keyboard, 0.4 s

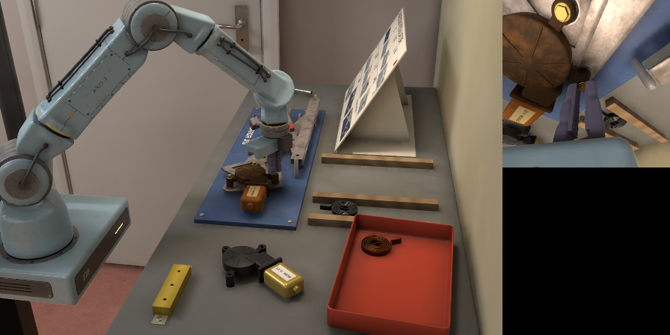R 32 672 1311, 0 100 0, 72 0 69, 8. Base. Camera 727, -2 46 89, 100 4 0

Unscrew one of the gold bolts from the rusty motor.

> a3 r1 w1 q50 x8
